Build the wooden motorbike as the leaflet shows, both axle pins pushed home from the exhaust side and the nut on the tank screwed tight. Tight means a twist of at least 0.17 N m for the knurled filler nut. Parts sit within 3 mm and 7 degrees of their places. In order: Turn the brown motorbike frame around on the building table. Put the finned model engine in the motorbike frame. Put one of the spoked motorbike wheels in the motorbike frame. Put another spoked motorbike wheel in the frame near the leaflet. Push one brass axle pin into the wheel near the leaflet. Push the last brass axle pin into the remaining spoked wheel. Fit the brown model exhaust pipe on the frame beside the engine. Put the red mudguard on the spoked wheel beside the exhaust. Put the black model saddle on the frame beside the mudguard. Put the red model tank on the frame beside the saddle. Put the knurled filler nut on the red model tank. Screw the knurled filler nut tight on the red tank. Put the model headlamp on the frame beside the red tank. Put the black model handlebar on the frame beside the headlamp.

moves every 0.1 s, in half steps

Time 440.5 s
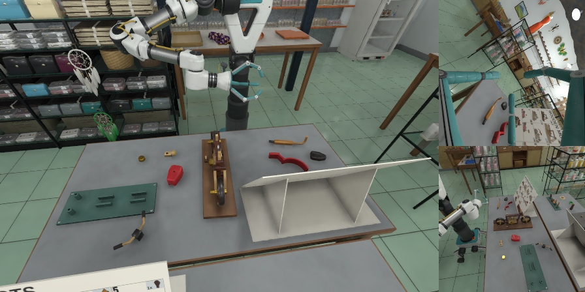C544 R548595443599510507512450414056t500466678i530517678m470517678e400562480

B478553500
B480548500
B483541501
B486533501
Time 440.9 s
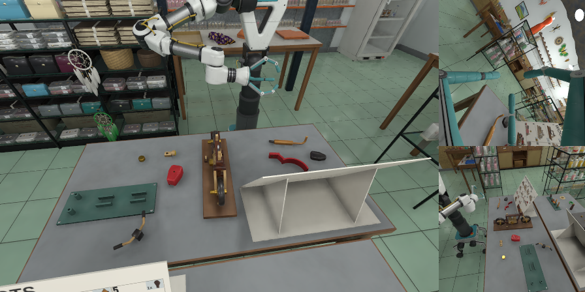C544 R567595455599511507512450414056t500466678i530517678m470517678e418561492

B489525500
B492518500
B496509500
hold
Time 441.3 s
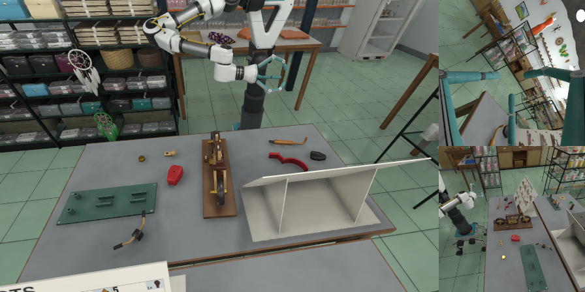C544 R574595459599510507512450414056t500466678i530517678m470517678e426561497

hold
hold
hold
hold
